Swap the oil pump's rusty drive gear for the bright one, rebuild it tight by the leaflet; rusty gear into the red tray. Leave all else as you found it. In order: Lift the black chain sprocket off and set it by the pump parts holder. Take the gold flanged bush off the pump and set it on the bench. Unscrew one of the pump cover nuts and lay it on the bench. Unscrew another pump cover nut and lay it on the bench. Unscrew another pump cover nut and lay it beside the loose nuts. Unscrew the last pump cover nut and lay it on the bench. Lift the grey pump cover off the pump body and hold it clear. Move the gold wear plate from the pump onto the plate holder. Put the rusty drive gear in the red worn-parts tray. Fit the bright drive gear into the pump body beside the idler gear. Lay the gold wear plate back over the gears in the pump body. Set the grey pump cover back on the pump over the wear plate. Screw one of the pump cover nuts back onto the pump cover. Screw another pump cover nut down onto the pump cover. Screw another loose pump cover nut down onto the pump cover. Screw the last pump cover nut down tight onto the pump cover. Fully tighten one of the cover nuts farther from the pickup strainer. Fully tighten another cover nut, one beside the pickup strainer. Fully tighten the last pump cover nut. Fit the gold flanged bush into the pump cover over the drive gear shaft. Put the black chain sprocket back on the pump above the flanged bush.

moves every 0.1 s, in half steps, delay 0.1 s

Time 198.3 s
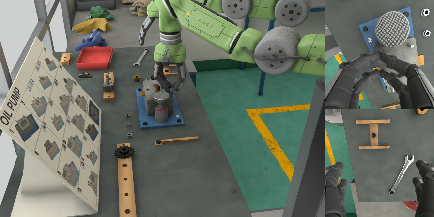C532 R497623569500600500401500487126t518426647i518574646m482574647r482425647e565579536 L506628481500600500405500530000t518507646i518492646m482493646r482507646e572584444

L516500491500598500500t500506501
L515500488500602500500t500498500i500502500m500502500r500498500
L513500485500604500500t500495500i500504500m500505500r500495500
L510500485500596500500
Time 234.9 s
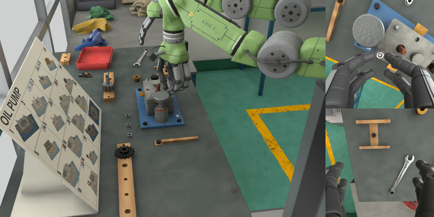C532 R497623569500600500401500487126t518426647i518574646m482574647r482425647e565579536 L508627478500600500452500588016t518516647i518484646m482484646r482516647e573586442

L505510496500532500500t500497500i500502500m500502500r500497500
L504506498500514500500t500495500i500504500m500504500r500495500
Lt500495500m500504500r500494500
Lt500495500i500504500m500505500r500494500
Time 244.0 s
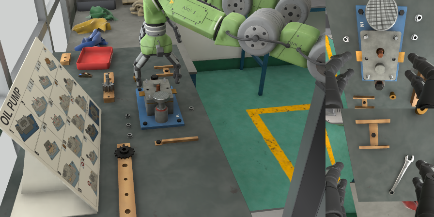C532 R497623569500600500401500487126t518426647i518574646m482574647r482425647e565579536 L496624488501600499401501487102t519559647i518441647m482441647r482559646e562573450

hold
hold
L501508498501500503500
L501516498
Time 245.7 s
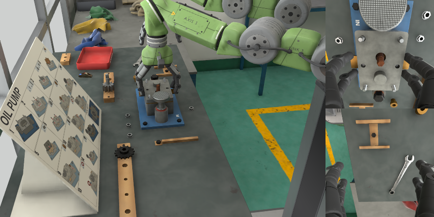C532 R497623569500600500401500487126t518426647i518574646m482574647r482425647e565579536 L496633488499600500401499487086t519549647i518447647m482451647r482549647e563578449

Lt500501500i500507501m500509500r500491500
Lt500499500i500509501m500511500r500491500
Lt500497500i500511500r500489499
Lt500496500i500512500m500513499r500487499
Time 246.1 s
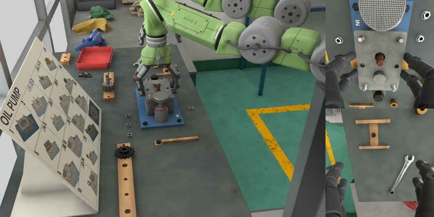C532 R497623569500600500401500487126t518426647i518574646m482574647r482425647e565579536 L496633488500600500401500487084t519550647i518449647m482452647r482548647e563578449

Lt500495500i500511500m500514499r500485499
Lt500494500i500511500m500515499r500483499
L501498498t500494500i500513500m500517499r500482499
L501494498t500493500i500514500m500518499r500480499
L503490499t500492500i500516500m500520499r500479498
L503482499t500491500i500516499m500521498r500477498
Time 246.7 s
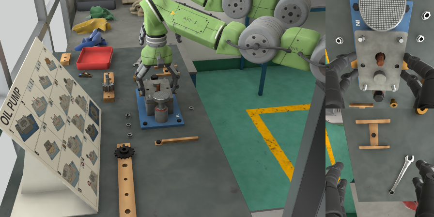C532 R497623569500600500401500487126t518426647i518574646m482574647r482425647e565579536 L496632488500600500401500487079t519549647i518453647m482453647r482548647e563578449

L504474498t500489500i500518499m500522498r500475497
L504470498t500488500i500519499m500524498r500474497
L503466499t500487499i500521498m500525497r500472496
L502464501t500486499i500522498m500527496r500471496
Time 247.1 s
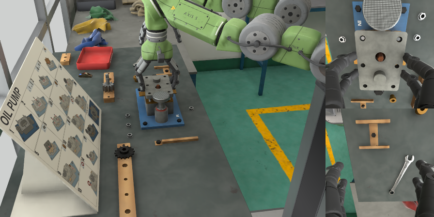C532 R497623569500600500401500487126t518426647i518574646m482574647r482425647e565579536 L496628488499600500401499487079t519548647i518453647m482453647r482548647e563576449

L502462501t500485499i500524498m500528496r500469496
L502462501t500485499i500525497m500530496r500468495
L503466499t500484499i500527497m500531495r500467495
L503472499t500482498i500528496m500533494r500465494
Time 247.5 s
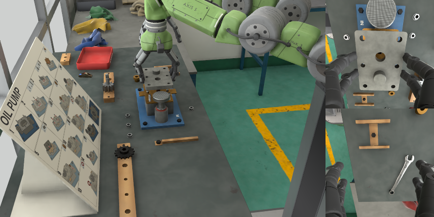C532 R497623569500600500401500487126t518426647i518574646m482574647r482425647e565579536 L495620489499600500401499487078t519548647i518453647m482453647r482547647e562571450

L504484498i500530496m500534494r500464493
Lt500480498i500531495m500535493r500463493
L504496498i500533495m500537493r500461492
Lt500479498i500534494m500538492r500460492
Lt500478498i500535494m500540492r500459491
Lt500476497i500537493m500541491r500457490
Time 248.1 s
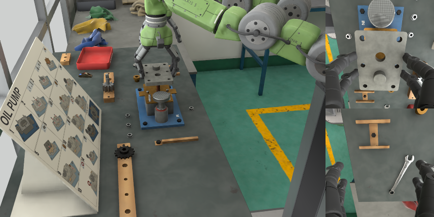C532 R497623569500600500401500487126t518426647i518574646m482574647r482425647e565579536 L496618489499600500401499487078t519547647i518454647m482454647r482547647e562570450

Li500538493m500542491r500456490
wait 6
L503496488
L505496475
L510496453
L512494436
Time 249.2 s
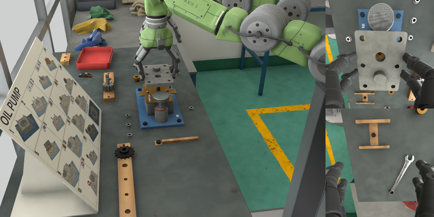C532 R497623569500600500401500487126t518426647i518574646m482574647r482425647e565579536 L496618484499600500401499487078t519547647i518454647m482454647r482547647e564571447

L514494418
R503498495 L514494408
R503496488 L515496404
R501496477502500501500 L515496404
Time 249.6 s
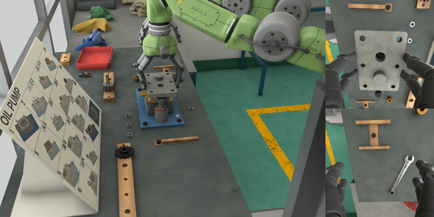C532 R497623568500600500401500487126t518426647i518574646m482574647r482425647e565579536 L499618466499600501401499487078t519547647i518454647m482454647r482547647e570573438

R500494457503500502500 L515496404
R501492438504500501500 L516496405498498499500
R501490421504500501500e506500485 L517498403498494499500e511542469
R500490411506500502500 L519502404498488499500e510544471
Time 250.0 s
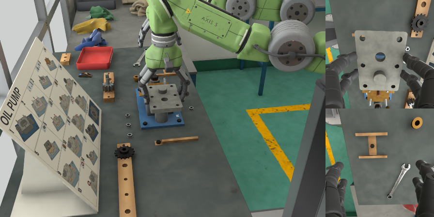C532 R497622556500600503401500487126t518426647i518574646m482574647r482425647e568580531 L502617446499600501401499485078t519547647i518454647m482454647r482547647e574578430

R499492405506500502500 L519506404498482499500
R499492405507500500500 L522508404499476497500
R498490407 L522506406500474500500
R500492408504500501500 L523506409500474500500
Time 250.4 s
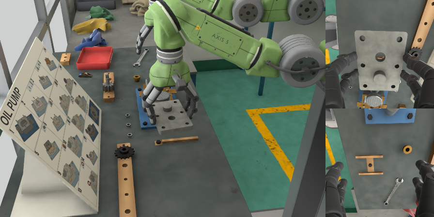C532 R496620538499600508401500487126t518426647i518574646m482574647r482425647e570582526 L505619428500600501404500472078t519547647i518454647m482454647r482547647e578581426

R500494408e498500484 L523508409498474499500e511518476
R501498406502500501500 L522506406498472499500e507520476
R500502408e496500485 L521508408498472499500e507514476
R501504409500500500500 L523508409498474499500
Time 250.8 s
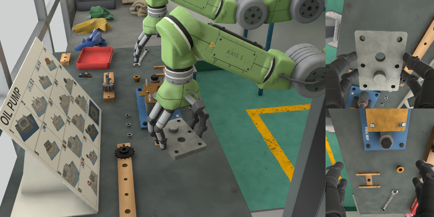C532 R495620519498599511401500487126t518426647i518574646m482574647r482425647e569582520 L509621408500600501412500453078t519547647i518454647m482454647r482547647e581585420

R501504409 L523506412500474500500
R500506411 L520506417499476502500
R502510419 L517504429497480501500
R502514433 L514502447498484499500
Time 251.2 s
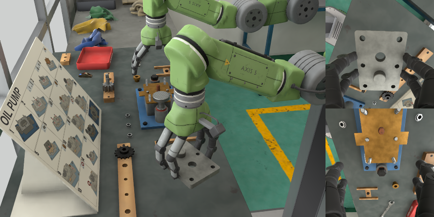C532 R495621497499599511401500487126t518426647i518574646m482574647r482425647e566583513 L514623388500600501423500436078t519547647i518454647m482454647r482547647e582587414

R503518456 L510498471498490499500
R502518475
R502510489
hold
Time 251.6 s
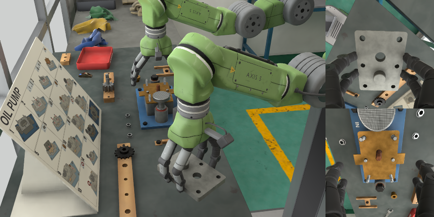C532 R495625490499599511401500487126t518426647i518574646m482574647r482425647e565585510 L515624384500600500426500433078t519547647i518454647m482454647r482547647e582586413

hold
hold
R503500502
hold
L502498504
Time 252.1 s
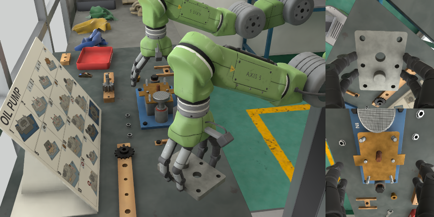C532 R495625490499599510401500487126t518426647i518574646m482574647r482425647e565586510 L515624384500600500426500433078t519547647i518454647m482454647r482547647e582586413

hold
L502496504
hold
hold
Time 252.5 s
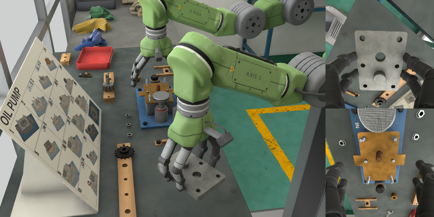C532 R495625490499599510401500487126t518426647i518574646m482574647r482425647e565586510 L515624384500600500426500433078t519547647i518454647m482454647r482547647e582586413

hold
R502512504
R502526504e503510502
R502534504
R503532502
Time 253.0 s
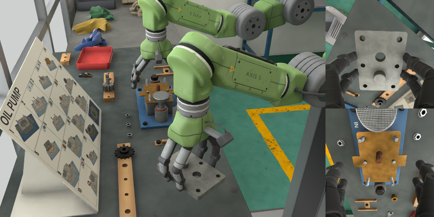C532 R495629490499599511401500487126t518426647i518574646m482574647r482425647e566588510 L515624384500600500426500433078t519547647i518454647m482454647r482547647e582586413

R503528502
R503520502
R502514501
R502512501
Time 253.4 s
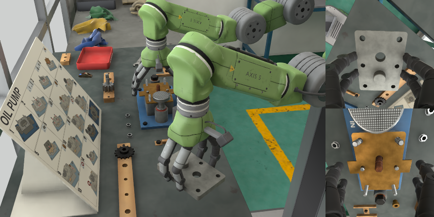C532 R495634490499599510401500487126t518426647i518574646m482574647r482425647e566591511 L515624384500600500426500433078t519547647i518454647m482454647r482547647e582586413

hold
hold
hold
Rt500506500i500494500m500494500r500506500
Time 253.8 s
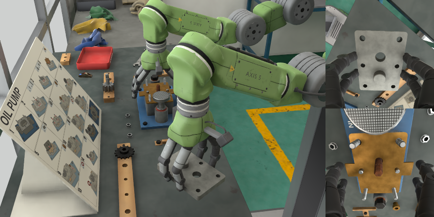C532 R495636490499599510401500487126t518426647i518574646m482573647r482426647e566592511 L515624384500600500426500433078t519547647i518454647m482454647r482547647e582586413

Rt500511500i500488500m500489500r500512500
Rt500511500i500488500m500488500
Rt500509499i500489499m500489499r500510499
Rt500496500i500501500m500489499r500510499
Rm500489500r500511500
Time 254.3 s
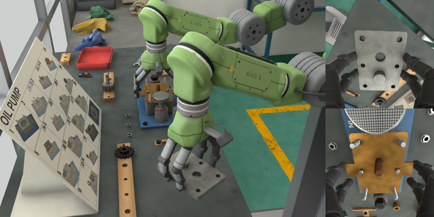C532 R495636490499599511401500487116t518434646i518566645m482559647r482440647e566592511 L515624384500600500426500433078t519547647i518454647m482454647r482547647e582586413

Rm500487500r500512500
Rm500494500r500512500
R503500502t500511501i500486502m500491500r500509500
Rt500520503i500474503m500482500r500517500
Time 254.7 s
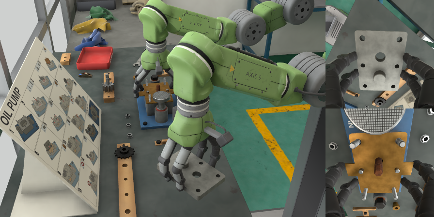C532 R495636490499599510401500487122t518430647i518567646m482548646r482451647e566592511 L515624384500600500426500433078t519547647i518454647m482454647r482547647e582586413

Rt500524502i500466502m500473498r500525498
Rr500526498
Rm500475497r500525498
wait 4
R502500504
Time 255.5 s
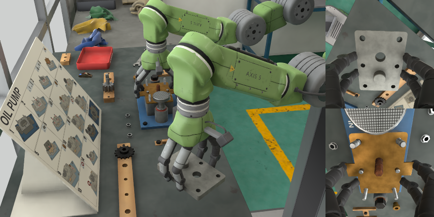C532 R495636490499599511401500487114t518434646i518564646m482547647r482452647e566592511 L515624384500600500426500433078t519547647i518454647m482454647r482547647e582586413

R503500507
hold
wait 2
R502498504
R502494504
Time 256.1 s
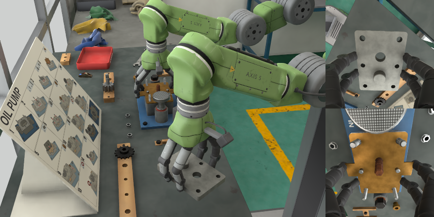C532 R495636491499599511401500487114t518434646i518564646m482547647r482452647e566592511 L515624384500600500426500433078t519547647i518454647m482454647r482547647e582586413

R502490504
R502484504
R502476504
R502470504
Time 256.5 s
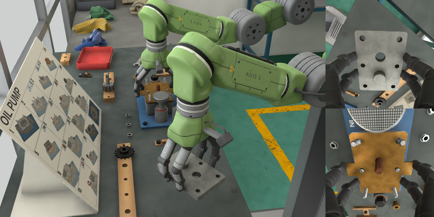C532 R495635491499599511401500487114t518434646i518564646m482547647r482452647e566591511 L514624384500600500426500433078t519547647i518454647m482454647r482547647e582586413

R502466504
R502466504
R503464507
R502464511
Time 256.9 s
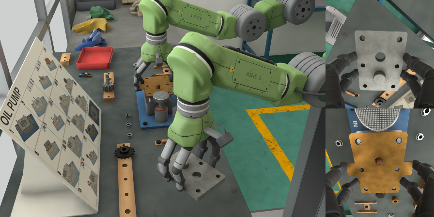C532 R495628491499599511401500487114t518434646i518564646m482547647r482452647e566586511 L515624384500600500426500433078t519547647i518454647m482454647r482547647e582586413

R503468524
R506478541
R508488559
R508494573
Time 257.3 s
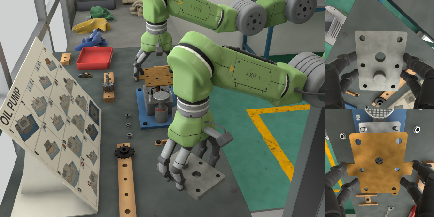C532 R496623496498599510401500487114t518434646i518564646m482547647r482452647e567584512 L515624384500600500426500433078t519547647i518454647m482454647r482547647e582586413

R509498583e512510525 Le498496499
R509502586
R509502586
R510502584 L502496501
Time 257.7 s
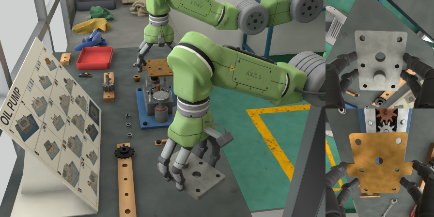C532 R497623514498600510401500487114t518434646i518564646m482547647r482452647e571586519 L515624385500600500426500433078t519547647i518454647m482454647r482547647e582586413

R510502584
R512504583
R513508581t500522503
R514514579
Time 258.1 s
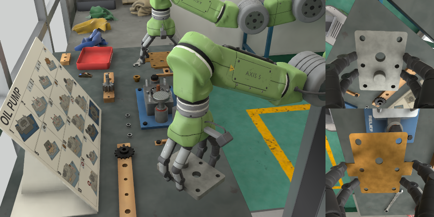C532 R499624530498600510401500487114t518434646i518564646m482547647r482452647e573587522 L514624385500600500426500433078t519547647i518454647m482454647r482547647e582586413

R516522576
R518530573
R516536559
R512542542
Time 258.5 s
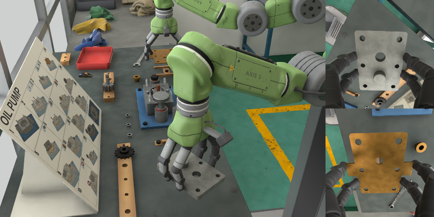C532 R501629546499600510401500487114t518434647i518564646m482547647r482452647e575590526 L514624385500600500426500433078t519547647i518454647m482454647r482547647e582586413

R509548526e511520502
R505552513
R505546503
R503536499
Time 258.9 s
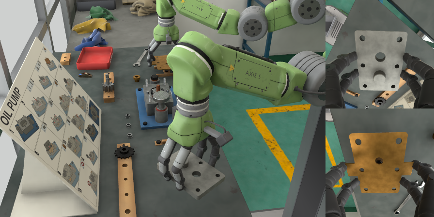C532 R503640553499599510401500487114t518434647i518564646m482547647r482452647e576595527 L514624385500600500426500433078t519547647i518454647m482454647r482547647e582586413

R503526499
R503516499
R503506499
hold
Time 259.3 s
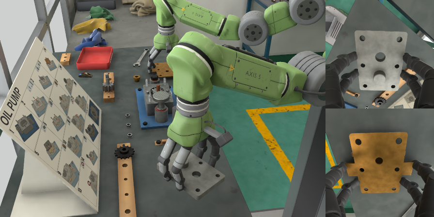C532 R503647553499599510401500487114t518434646i518564646m482547647r482452647e577599527 L514624385500600500426500433078t519547647i518454647m482454647r482547647e582586413

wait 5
R503498499t500512502i500484502m500487499r500512499
Rt500499500i500500501m500500501r500500501
Ri500501500m500501500r500499500
Rt500498500i500501500m500501500r500498500
Rt500498500i500501500m500501500r500498500
Rt500498500i500502500m500502500r500498500
Rt500496500i500508500m500513500r500488500
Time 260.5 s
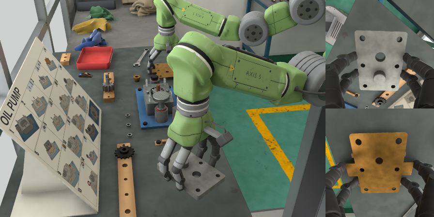C532 R503647553499599510401500487120t518431646i518567646m482549647r482450647e577599527 L515624385500600500426500433078t519547647i518454647m482454647r482547647e582586413

Rt500494500i500507500m500522500r500480500
Ri500504500m500522499r500479499
Rt500498500m500514499
hold
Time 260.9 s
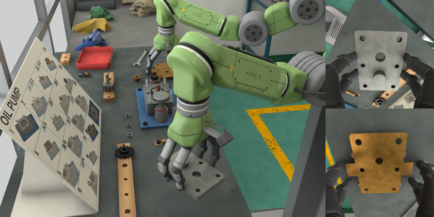C532 R503647553499599510401500487126t518425646i518574646m482571647r482429647e577599527 L515624385500600500426500433078t519547647i518454647m482454647r482547647e582586413

hold
Rt500501500
hold
R503490499
R503470499
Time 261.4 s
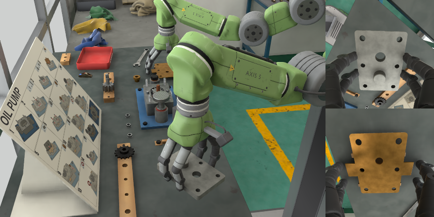C532 R503647553499599510401500487126t518426646i518574646m482574646r482426646e577599527 L514624385500600500426500433078t519547647i518454647m482454647r482547647e582586413

R502460501t500506500i500494500m500494500r500507500
R502466501497500501500t500512500i500488500m500488500r500512500
R503464499494500498500t500512500i500488500m500488500r500512500
R503450499489498498500t500510500i500488500m500489500r500512500
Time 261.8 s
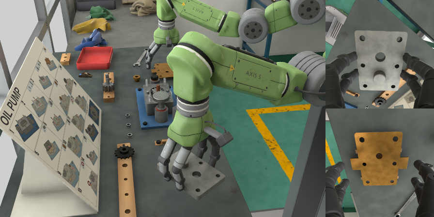C532 R503640553498600510401499487120t518432647i518568647m482568647r482433647e577596527 L515624385500600500426500433078t519547647i518454647m482454647r482547647e582586413

R500440493489494498500t500507500i500488500m500489500r500512500
R496438478489490498500t500505500i500488500m500488500r500512500
R490446457492482497500t500505500i500488500m500489500r500512500
R487460438496474499500t500506500i500488500m500489500r500512500
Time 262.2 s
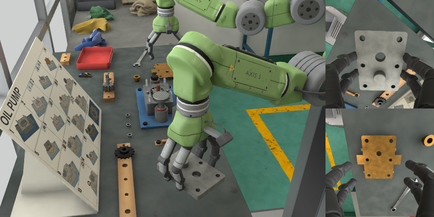C532 R502627549500600502402500481092t518444647i518551647m482552647r482449646e573586528 L514624385500600500426500433078t519547647i518454647m482454647r482547647e582586413

R484472424497468501500t500507500i500488500m500488500r500512500
R482478416498464499500t500509500i500488500m500488500r500512500
R481480414498464499500t500509500i500488500m500488500r500512500
R481482414498466499500t500509500i500488500m500488500r500512500
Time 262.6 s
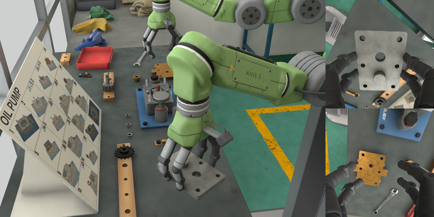C532 R498622532500600501409501458069t518453647i518538647m482539647r482463647e571583524 L515624384500600500426500433078t519547647i518454647m482454647r482547647e582586413

R483484414499470502500t500509500i500488500m500488500r500512500
R489488413499476502500t500511500i500488500m500488500r500512500
R493494411497484501500t500512500i500493500m500489500r500506500
R496498410497492501500t500512500i500495500m500494500r500505500
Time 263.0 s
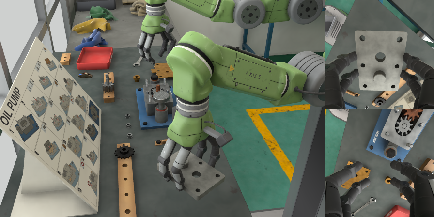C532 R494619514500600501419501441043t518465647i518524647m482525647r482476647e567581519 L514624385500600500426500433078t519547647i518454647m482454647r482547647e582586413

R497500411t500512500i500496500m500495500r500504500
R500502415t500503500i500498500r500502500
R501502423t500504498i500490497m500490497r500510497
R501502438t500502500i500499500m500499500r500501500
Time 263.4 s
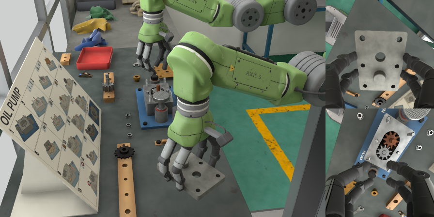C532 R494619495500600501421501439028t518476647i518520647m482519647r482480647e564583513 L514624384500600500426500433078t519547647i518454647m482454647r482547647e582586413

R501500460t500504500i500496499m500496499r500504499
R502498482t500509498i500490497m500490496r500509497
Rt500501501i500502501m500503501r500498501
Rt500501500
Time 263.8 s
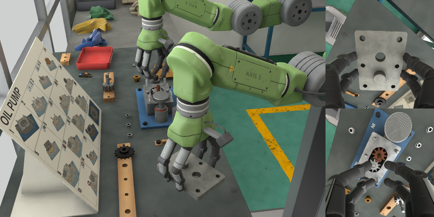C532 R493620487500600500421500439019t518480646i518515645m482514645r482485645e562583511 L514624384500600500426500433078t519547647i518454647m482454647r482547647e582586413

Rt500498501i500508502
Rm500504501r500496501
hold
R501500503
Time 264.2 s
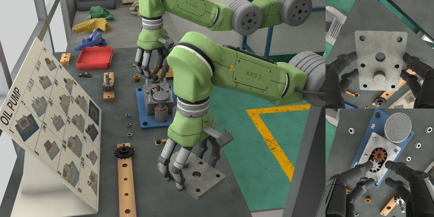C532 R493619487500600500421500439022t518481646i518519646m482519647r482481647e562583511 L515624384500600500426500433078t519547647i518454647m482454647r482547647e582586413

hold
R502498504
hold
hold
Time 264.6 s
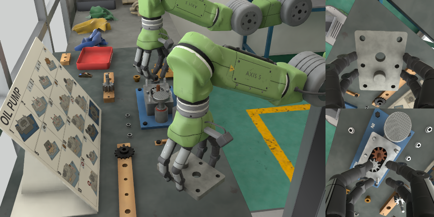C532 R493619487500600500421500439022t518481646i518519646m482519647r482481647e562583511 L514624384500600500426500433078t519547647i518454647m482454647r482547647e582586413

R503508502500498500500
R503516502
R502524501e503508499
R503530499e506504502
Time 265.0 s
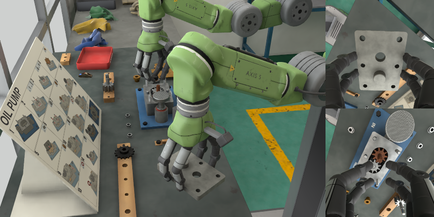C532 R493623487500600500421500438022t518481646i518519646m482519647r482481647e563585511 L515624384500600500426500433078t519547647i518454647m482454647r482547647e582586413

R504530501
R503524502
R503512502
hold
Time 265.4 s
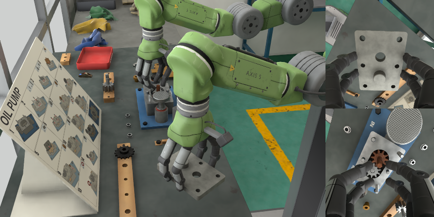C532 R493628487500600500421500439022t518481646i518519646m482519647r482481647e564586511 L515624384500600500426500433078t519547647i518454647m482454647r482547647e582586413

hold
Rt500502501i500498500m500497500r500503500
Rt500504501i500496500m500494500r500505500
Rt500504500i500496500r500505500
Rt500506500i500496500m500494500r500505500
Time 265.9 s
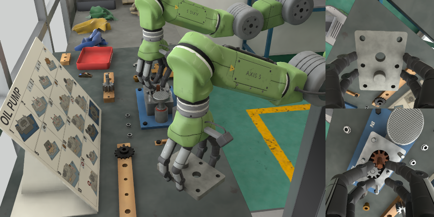C532 R493628487500600500421500438016t518484647i518516646m482515647r482485647e564587511 L515624384500600500426500433078t519547647i518454647m482454647r482547647e582586413

Rt500506500i500496500m500494500r500505500
Rt500505500i500496500m500494500r500505500
Rt500505500i500496500m500494500r500505500
Rt500501500i500495500m500494500r500505500
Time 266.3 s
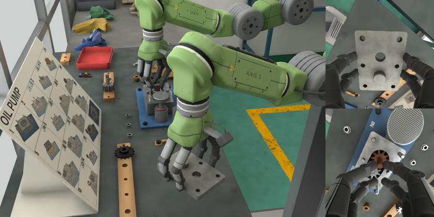C532 R493628487500600500421500438008t518489647i518513647m482508647r482490647e564587511 L515624384500600500426500433078t519547647i518454647m482454647r482547647e582586413

Ri500501500r500505500
Rt500505498i500495498m500495498r500505498
Rt500512494i500486493m500486492r500513493
Rt500518491i500477488m500478486r500521487
Rt500518491i500475488m500477486r500523487
Ri500476488
